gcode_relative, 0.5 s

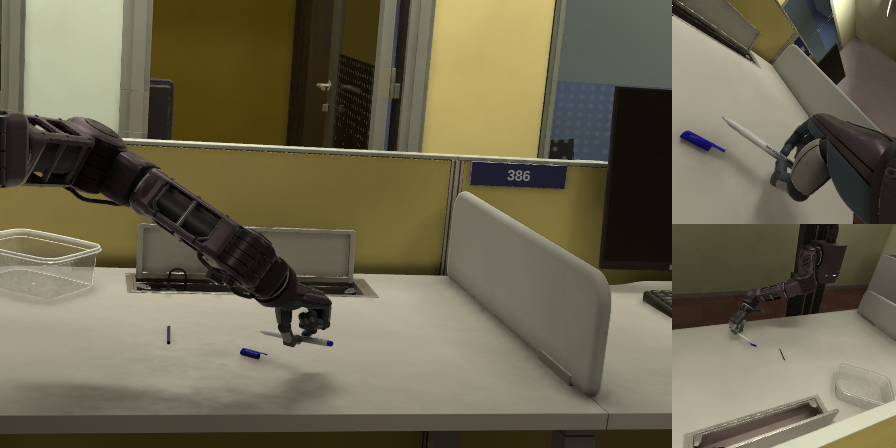R 308 -622 43, 12 -22 -97, 56 -79 25, 0, tips 15 29 90, 16 47 91, 6 38 54, -9 35 49, -18 35 44. Camera -1199 -260 545, 95 -25 -20, -24 -97 8

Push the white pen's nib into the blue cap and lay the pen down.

G91 G1 X-21.1 Y-21.6 Z-37.5 A11.5 B6.2 C8.1 S0.0
